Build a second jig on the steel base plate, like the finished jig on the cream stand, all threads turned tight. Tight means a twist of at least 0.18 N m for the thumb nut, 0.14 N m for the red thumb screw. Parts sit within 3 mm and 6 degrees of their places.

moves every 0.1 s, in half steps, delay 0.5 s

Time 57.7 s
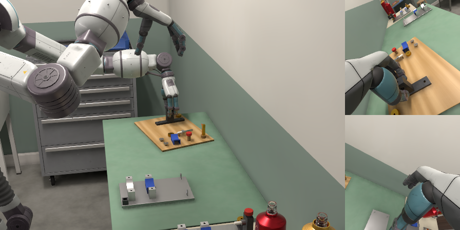C521 R486586635499600501600501504119t521486652i530630654m506630655e419591543 L493699782501600501461500592023t522464653i533420655m509420654e378638790

Lt501485495i499507497m500506497
Lt502479493i498511497m499510496
Li498510497
hold
hold
hold
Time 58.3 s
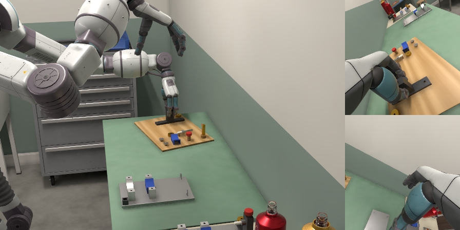C521 R486586635499600501600501504119t521486652i530630654m506630655e419591543 L493699782501600501461500592017t522461654i534424655m509423655e378638790

hold
L500498498
hold
L500498498
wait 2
L501484492
L502468482500498500500
L504458466500494498500
L503454448500490498500
L503460428498484500500
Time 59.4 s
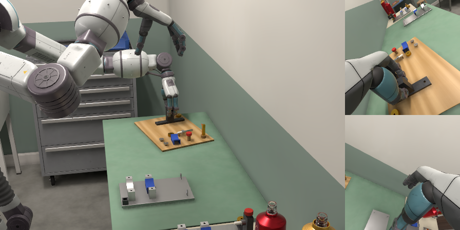C521 R486586635499600501600501504119t521486652i530630654m506630655e419591543 L494699782501600501461500592015t522460653i533425654m509425654e378638790

L507464414498478500500e484512500
L508472404500476500500e486516497
L509472398500474500500e493518489
L507478394498474500500e496522481
L509476396498474498500e502522478
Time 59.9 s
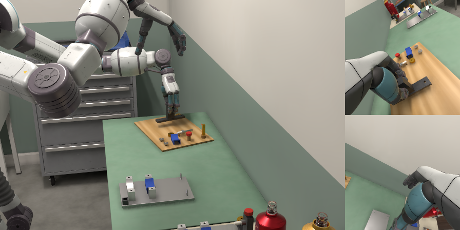C521 R486586635499600501600501504119t521486652i530630654m506630655e419591543 L495691771501600501454500589015t522460653i533425655m509425654e375640791

L507478396498474500500
L507484394500476500500
L509482394500476498500
L509482396498474498500
L507486396498474500500
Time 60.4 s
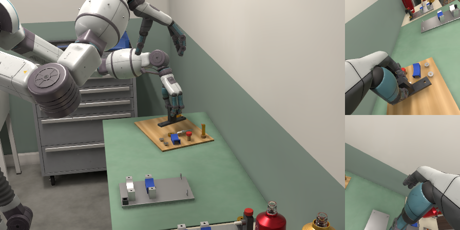C521 R486586635499600501600501504119t521486652i530630654m506630655e419591543 L497685746501600501436500577015t522460653i533425655m509424654e373644789

L507486394500474500500
L507488394500474500500
L507488394500474498500
L507490394500474498500
L507490394500476500500
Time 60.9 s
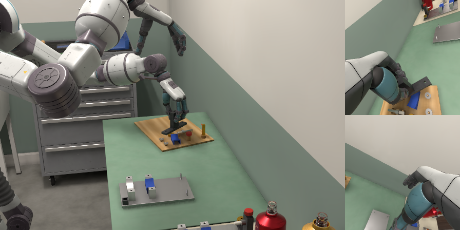C521 R486586635499600501600501504119t521486652i530630654m506630655e419591543 L499681715500600501418500557015t522460653i533425655m509424654e378652776

L507492394500476500500
L507494394502474498500
L507496394502474498500
L507496394500474500500e530504409
L507498392500476500500e540484428
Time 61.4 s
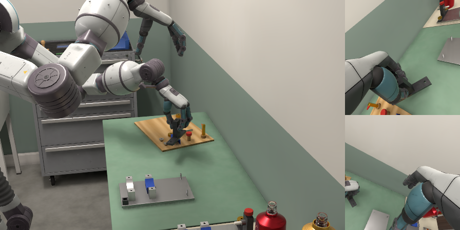C521 R486586635499600501600501504119t521486652i530630654m506630655e419591543 L502680686500600500406500535015t522460653i533425655m509424654e386658756

L507500394500476498500e540480428
L509504398500474498500e529488411
L507508398500474500500e520492400
L506508404500476500500e516490403
L505512414500478498500e513488413
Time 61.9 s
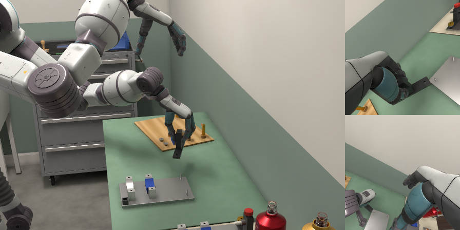C521 R486586635499600501600501504119t521486652i530630654m506630655e419591543 L504680657500600500401500511015t522460653i533425655m509424654e395659733

L503520434502482498500e514484441
L501522452502488498500e519478468
L503520474500494500500e515480491
L501518488e510488505
L500510498e509492513
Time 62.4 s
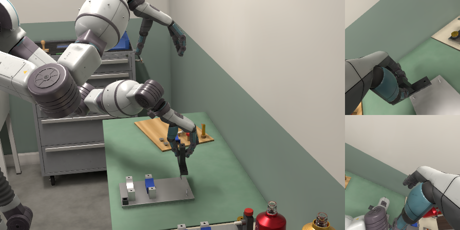C521 R486586635499600501600501504119t521486652i530630654m506630655e419591543 L506683630500600500401500487015t522460653i533425655m509424654e401656708

L498506502e507494515
Le505494511
hold
hold
hold
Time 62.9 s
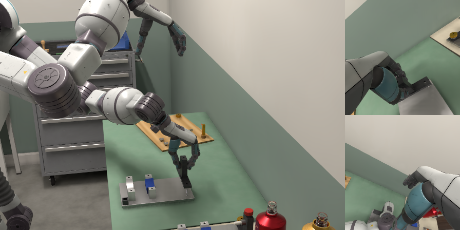C521 R486586635499600501600501504119t521486652i530630654m506630655e419591543 L507689623500600501402500481015t522460653i533425655m509424654e404652704

hold
hold
hold
L498494502
hold
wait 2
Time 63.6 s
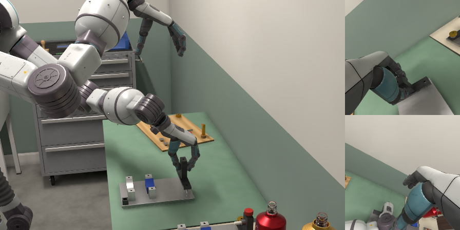C521 R486586635499600501600501504119t521486652i530630654m506630655e419591543 L507690623500600501402500482015t522460653i533425655m509424654e405651705

L500498500
L500502498500500498500
L500504498
L500506500498500498500
L500506500
L498506500
L498506500
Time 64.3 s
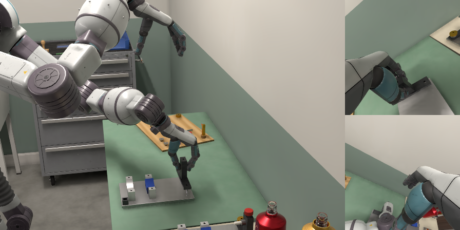C521 R486586635499600501600501504119t521486652i530630654m506630655e419591543 L507691623500600501402500482015t522460653i533425655m509424654e405652706

L500506500
L500506500
L498504500
L498506502
L500506502
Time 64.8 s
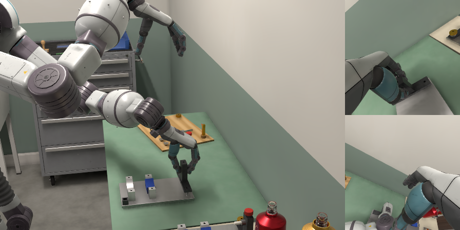C521 R486586635499600501600501504119t521486652i530630654m506630655e419591543 L507694623501600500402501482015t522460653i533425655m509424654e404653706

L500506500
L500506498
L498504500
hold
hold
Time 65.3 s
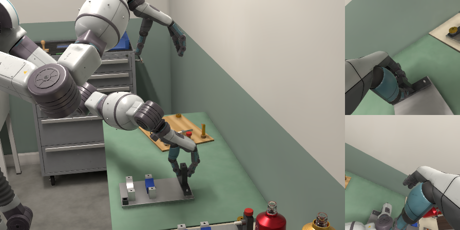C521 R486586635499600501600501504119t521486652i530630654m506630655e419591543 L507697623501600500402501481015t522460653i533425655m509424654e403654705

L500496500
hold
L500500500t502488496i499506498m500506497
Lt500498500i500501500m500501500
Lt500501500i500499500m500499500
hold
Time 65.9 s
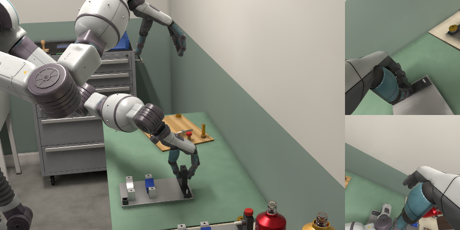C521 R486586635499600501600501504119t521486652i530630654m506630655e419591543 L507699623501600500402501482015t522460653i533425655m509424654e403654705

Lt500501500i500499500m500499500
Li500499500m500499500
Lt500504500i500496500m500496500
Lt500508500i500492500m500492500
Lt500506500
Li500496500m500496500
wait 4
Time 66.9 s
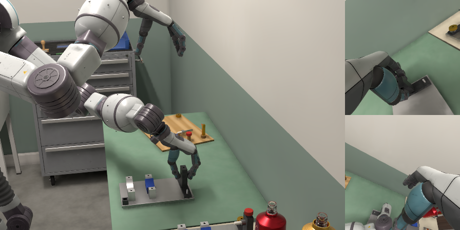C521 R486586635499600501600501504119t521486652i530630654m506630655e419591543 L507699623501600500402501482029t521467653i533417655m509417655e403654705

L500486500t500502500i500498500m500498500
L500474500t500503500i500497500m500497500
L502462502e511486507
L500454504e513484509
L499440510e515484512
L498434516e514486516
L499422530e516484524
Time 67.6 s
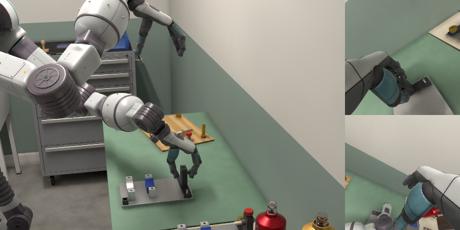C521 R486586635499600501600501504119t521486652i530630654m506630655e419591543 L507696623501600500402501482036t521470653i534414655m509413655e403654705

L500416542e517482534
L498422560502498500500e513484546
L494432574e506488555
L495444586e501492564
L494456594e495496572
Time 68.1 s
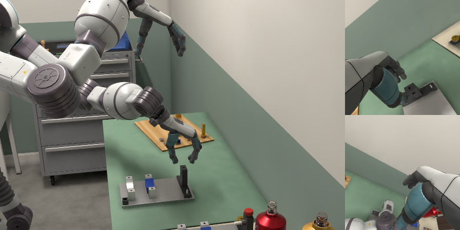C521 R486586635499600501600501504119t521486652i530630654m506630655e419591543 L506679627502600500402502482039t521471653i534412655m509412655e407650710

L492472598e488502575
L493480602500498502500e484502577
L493490602e478502576
L493498604e472504576
L493506602e466506575
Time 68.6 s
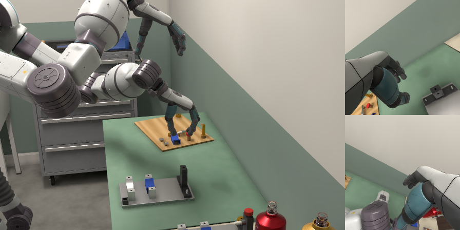C521 R486586635499600501600501504119t521486652i530630654m506630655e419591543 L505662648502600501402502481039t521471653i534412655m509412655e408647726

L493514602e464506575
L494522600500498500500e460506572
L494528600e457506570
L494532598e455504566
L492538594e453504562
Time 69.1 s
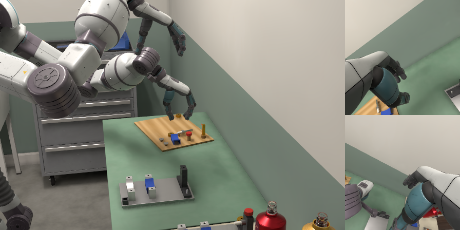C521 R486586635499600501600501504119t521486652i530630654m506630655e419591543 L503660673502600501402502480039t521471653i534412655m509412655e403648743

L493546590e450506557
L493554588500498500500e450506553
L494562582
L494566574
L496568558
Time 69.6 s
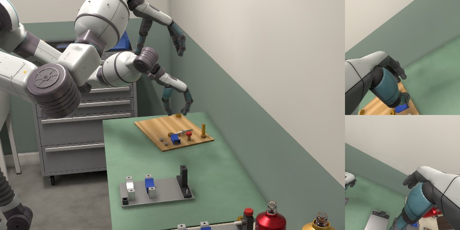C521 R486586635499600501600501504119t521486652i530630654m506630655e419591543 L501668703502600501402502479039t521471653i534412655m509412655e388650766

L497568544
L497562526502498498500
L498552516
L497540506
L500526502
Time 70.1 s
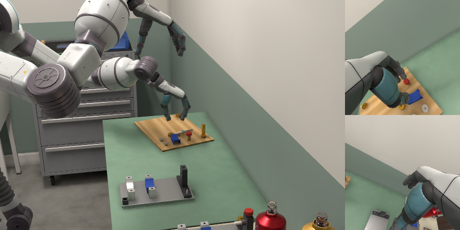C521 R486586635499600501600501504119t521486652i530630654m506630655e419591543 L500685724501600500402501479039t521471653i534412655m509412655e376652777

L500516500
L500508498
L500504498
hold
hold
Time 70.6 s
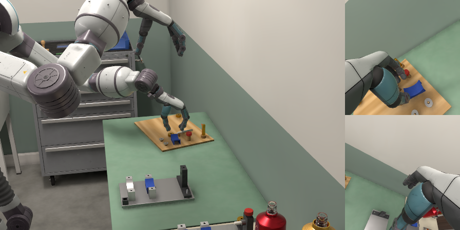C521 R486586635499600501600501504119t521486652i530630654m506630655e419591543 L499698728502600501403502478039t521471653i534412655m509412655e371656777

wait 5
L498512500500502502500e500498504
L496526500e498500502
L496536500
L498536500
L500530500
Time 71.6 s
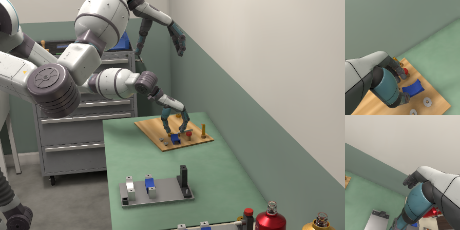C521 R486586635499600501600501504119t521486652i530630654m506630655e419591543 L499699728502600501403502478039t521471653i534412655m509412655e371656777

L500522500
L500512500
hold
hold
Lt500498500i500503500m500502500
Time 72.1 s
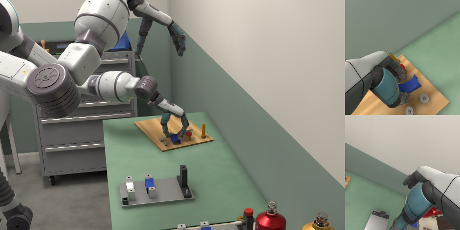C521 R486586635499600501600501504119t521486652i530630654m506630655e419591543 L499707728501600501402501479039t521471653i534412655m509412655e370658776

Lt500494500i500506500m500505500
Lm500505500
Lt500495500i500506500m500505500
Lt500501500i500501500m500505500
Lt500499500i500502500m500501500
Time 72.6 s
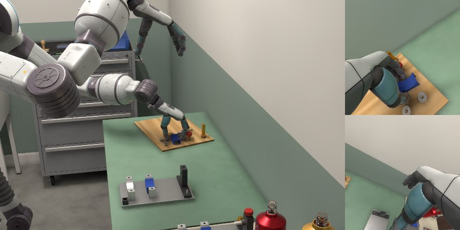C521 R486586635499600501600501504119t521486652i530630654m506630655e419591543 L499709727501600501402502479039t521471653i534412655m509412655e370658776

Lt501495499i500503499m500501499
Lt501491498i500504499m500501499
Lm500502499
Li499505499m500504499
hold
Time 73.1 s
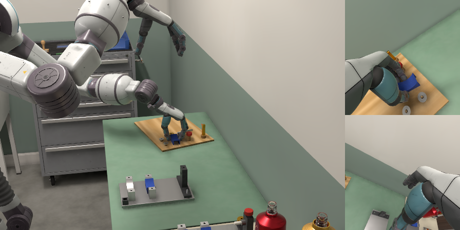C521 R486586635499600501600501504119t521486652i530630654m506630655e419591543 L499709728501600501402502479029t521468654i534418655m509418655e370658776

hold
L497486490
L492474479
L486466462
L479464448
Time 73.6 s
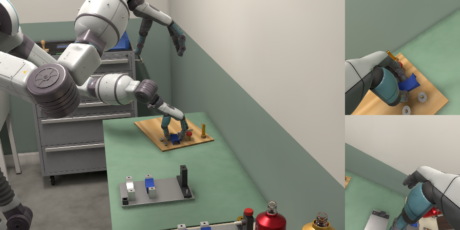C521 R486586635499600501600501504119t521486652i530630654m506630655e419591543 L499709728501600501402502479027t521466653i534419655m509418655e370658776

L475460433e514504483
L472458421500502502500
L469458412
L465458408
L466460406
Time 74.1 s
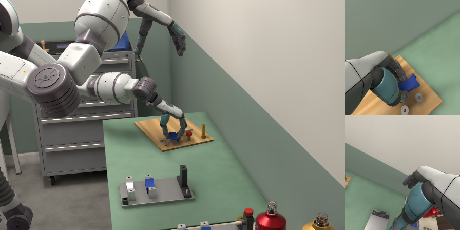C521 R486586635499600501600501504119t521486652i530630654m506630655e419591543 L496703721502600501402502479027t521466653i534419655m509418655e370659774

L464462406e525510454
L464464404e527508453
L466466404
L464470404502502502500
L464470404
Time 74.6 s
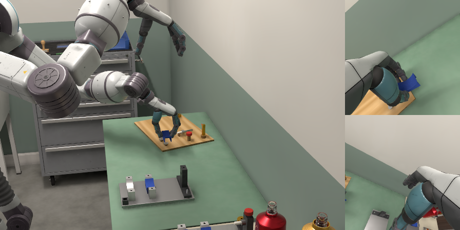C521 R486586635499600501600501504119t521486652i530630654m506630655e419591543 L488691699501600501402502479027t521467653i534419655m509418655e375662765

L464474402e525508434
L462478402e523506434
L462482402e519508430
L462486400500502500500e516508425
L462494398e512508425
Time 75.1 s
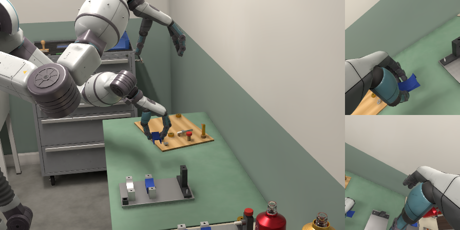C521 R486586635499600501600501504119t521486652i530630654m506630655e419591543 L478682673501600501402501480027t521467653i534419655m509418655e381665749

L464502400e508508424
L464518404e499512428
L463532408498502502500e493514433
L470546422e485514448
L478558443e480514464
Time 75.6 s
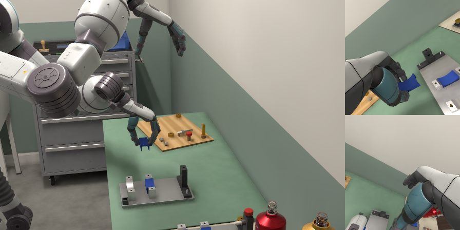C521 R486586635499600501600501504119t521486652i530630654m506630655e419591543 L467677645501600502402501481027t521467653i534419655m509418655e386667730

L485560466e478514482
L492558483e481514494
L499544494
L500528498
L498516500
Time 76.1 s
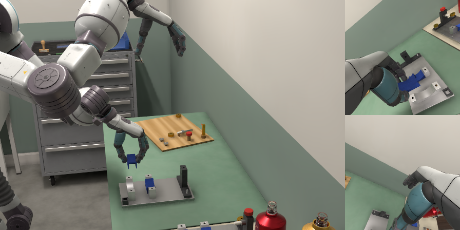C521 R486586635499600501600501504119t521486652i530630654m506630655e419591543 L458685621500600501402500482027t521467653i534419655m509418655e384670713

L498510500
L500506500
hold
hold
hold
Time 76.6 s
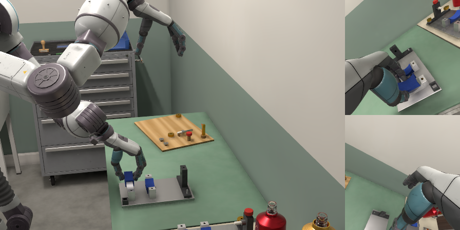C521 R486586635499600501600501504119t521486652i530630654m506630655e419591543 L457697617500600501402500482027t521467653i534419655m509418655e381673713

L500502502
L502506504500500498500
L504508504498500496500
L504510504
L502510502498500498500
L502510500
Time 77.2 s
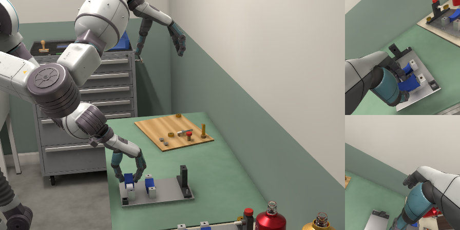C521 R486586635499600501600501504119t521486652i530630654m506630655e419591543 L457698617500600501402500482027t521467653i534419655m509418655e380673713

L500510500
L500512500
L500512500
L500512500
L500510500
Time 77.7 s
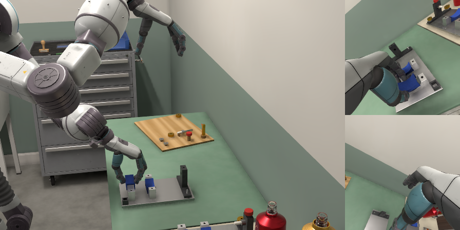C521 R486586635499600501600501504119t521486652i530630654m506630655e419591543 L457701618502600500402502482027t521467653i534419655m509418655e379674715

L500510502
L500512502
L500512500
L500508500
hold
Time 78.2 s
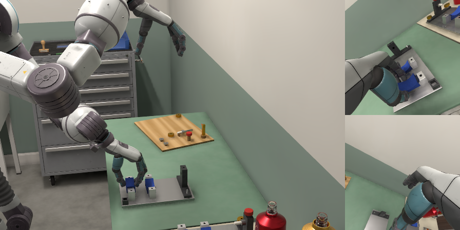C521 R486586635499600501600501504119t521486652i530630654m506630655e419591543 L458704618502600500402502482027t521467653i534419655m509418655e378675715

hold
L500502500t500493499i500504499
Lt500497500i500502500m500501500
Lt500501500i499500500m500499500
Li500499500
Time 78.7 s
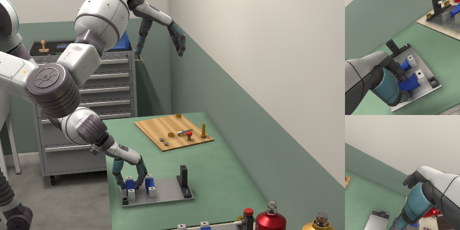C521 R486586635499600501600501504119t521486652i530630654m506630655e419591543 L457706618503600500402502482027t521466653i534419655m509418655e377675715

Lt500501500m500499500
Lt500501500i500499500m500499500
Lt500502500i500498500m500498500
Lt500506500i500493500m500494500
Lm500494500
Lt500503500
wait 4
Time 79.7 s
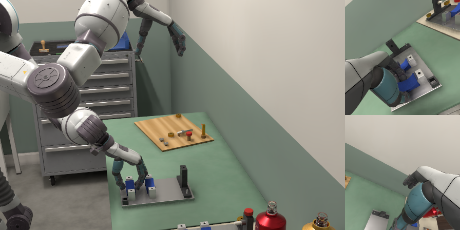C521 R486586635499600501600501504119t521486652i530630654m506630655e419591543 L457707619503600500402502482038t521472653i534413655m509413655e377675715

L500486500
L500472500e514492501
L500464500
L500466500
L500470500
L500476500
L500488498
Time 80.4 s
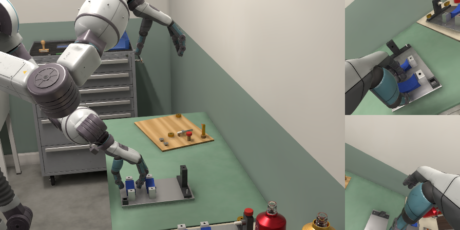C521 R486586635499600501600501504119t521486652i530630654m506630655e419591543 L457703618503600499402503482042t521473653i534411655m509411655e378675715

hold
L500500500
hold
hold
Lt500504501i499494501m499505497
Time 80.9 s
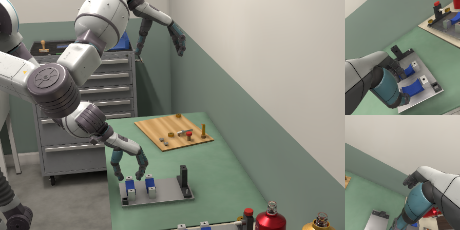C521 R486586635499600501600501504119t521486652i530630654m506630655e419591543 L457696618503600499402503482042t521473653i534411655m509411655e380673714

Lt500516502i496481502m498521484
Lt500529501i495469500m498532463
Lt500532498i492469497m500528452
Lt501525496i493479496m501513462
Li493490497m501503477
Lm501500489
